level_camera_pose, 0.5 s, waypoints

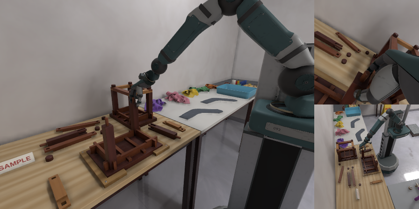R -119 258 759, -20 96 -18, -67 -1 74, 24, tips 15 20 124, 15 74 125, 6 43 73. Base. Camera 1267, 0 33 94, 100 0 0
R470565440480596482433499574024t500500500i500500500m500500500 B500500500

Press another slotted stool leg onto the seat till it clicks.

R470561439492599492419499559021t500504500i500496500
